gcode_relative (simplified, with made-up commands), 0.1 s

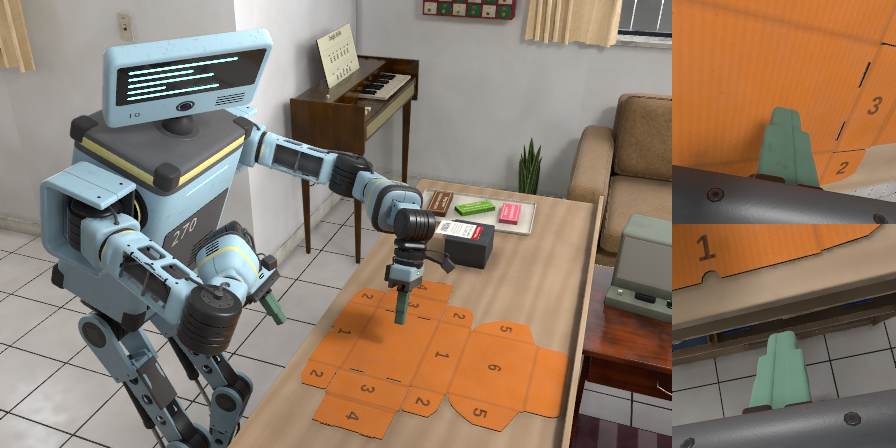R 345 -65 53, 54 -1 -84, -1 -100 0, 0. L 601 14 66, 0 -39 -92, 0 -92 39, 0. Base. Camera 942 -1133 935, -35 81 -47, 92 38 -2

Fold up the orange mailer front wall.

T1 G91 G1 X-0.7 Y1.3 Z-2.0 A0.0 B0.0 C0.0 S0.2
T2 G91 G1 X1.7 Y1.2 Z-2.9 A0.0 B0.0 C0.0 S0.2
